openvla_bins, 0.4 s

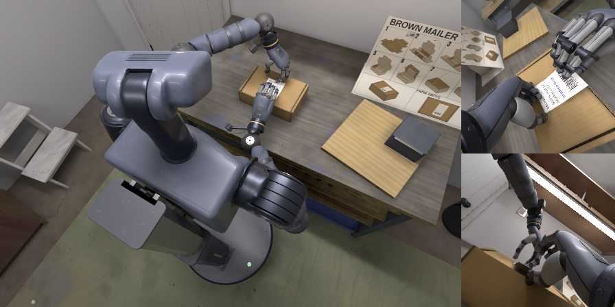R 140 -244 994, 38 -64 67, 3 -71 -70, 43, tips 15 15 124, 21 73 125, 4 72 125, -12 68 121, -28 72 110. L 179 -323 1050, -10 38 92, -84 -52 13, 32, tips 15 -23 125, 21 -70 125, 4 -70 125, -13 -71 122, -27 -73 109. Base. Camera 1722, -11 -42 -90

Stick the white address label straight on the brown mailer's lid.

116 148 102 128 128 128 128 128 129 128 128 128 128 128 128 128 128 130 128 128 130 128 127 125 122 128 128 128 101 128 128 128 128 128 128 128 128 129 128 128 128 128 128 128 128 128 128
